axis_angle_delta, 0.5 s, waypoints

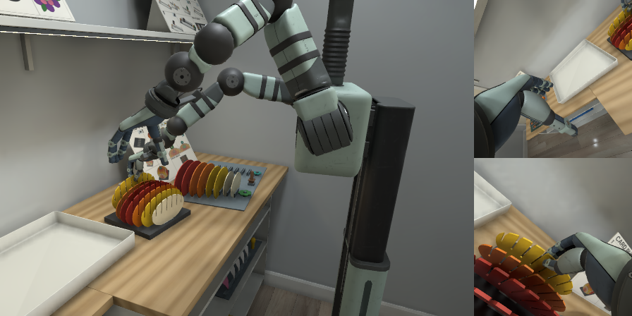R 685 -86 147, 15 6 -99, 94 -33 12, 0, tips 13 34 104, 20 45 105, 6 45 105, -9 36 47. L 440 351 385, 0 0 -100, -100 0 0, 81, tips 13 10 103, 18 -89 104, 3 -89 105, -11 -90 102. Base. Camera 142 951 607, 16 -94 -31, -98 -18 4

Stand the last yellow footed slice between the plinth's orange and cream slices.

right position: 0.1 -0.1 -1.5; rotation: -0.20 -0.96 0.21 0.2; thumb: 0.2 1.5 -0.6; index: -0.2 -0.8 -0.3; middle: -0.1 -0.7 -0.3; ring: 0.0 0.0 0.0
left position: 0.0 0.0 0.0
base: 0.0 0.0 0.0
